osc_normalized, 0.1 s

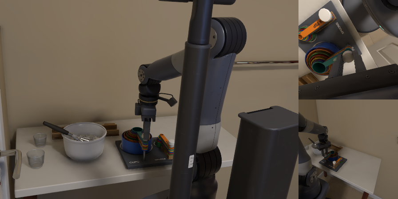R 321 19 966, 0 0 -100, -89 46 0, 26. Base. Camera -577 593 1491, 79 -51 -35, -52 -85 7

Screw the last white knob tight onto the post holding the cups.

[0.000, 0.000, 0.000, -0.005, 0.001, -0.356, 0.99, 0.000, 0.000, 0.000]
